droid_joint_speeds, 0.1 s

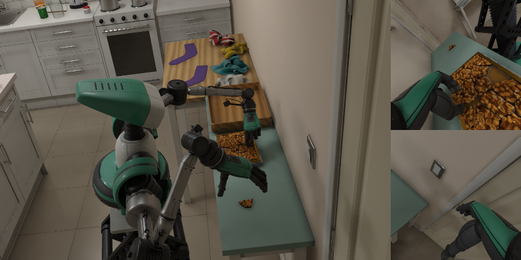R joints 116 95 -54 118 -80 106 -156, 318 -395 421, 3 -1 -100, 100 0 3, 96, tips 15 -12 123, 21 106 124, 4 106 125, -13 107 122, -28 104 102. L joints 91 53 -99 62 132 -81 -99, 524 314 56, 0 -2 -100, 18 98 -2, 31, tips 15 -22 124, 24 -69 126, 7 -69 125, -10 -41 62, -21 -39 56. Torso joints 269. Base. Camera 131 -1295 1229, 8 83 -54, 98 -17 -12

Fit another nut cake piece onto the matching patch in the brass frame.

[0.00, 0.00, 0.00, 0.00, 0.00, 0.00, 0.00, 0.00, 0.000, 0.000, 0.000, 0.000, 0.000, 0.000, 0.000, 0.000, 0.000, 0.000, 0.000, 0.000, 0.000, 0.000, 0.000, -0.03, 0.00, 0.00, 0.00, 0.00, 0.02, -0.02, 0.83, 0.000, 0.000, 0.000, 0.000, 0.000, 0.000, 0.000, 0.000, 0.000, 0.000, 0.000, 0.000, 0.000, 0.000, 0.000, 0.000, 0.000, 0.000, 0.00]
